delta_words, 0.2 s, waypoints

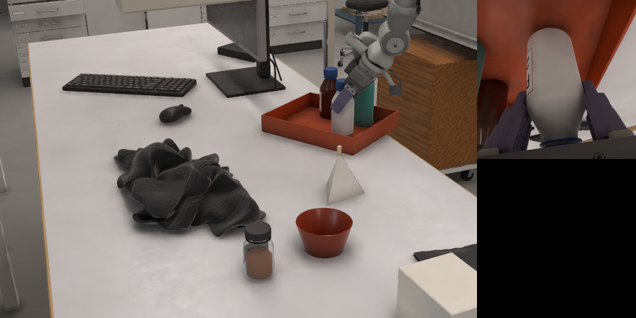R 241 574 1594, -49 82 30, -52 0 -85, 56. Camera 674, -2 41 91, 100 5 0

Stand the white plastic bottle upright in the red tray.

R right 1 down 12 tipaway 0 close 3
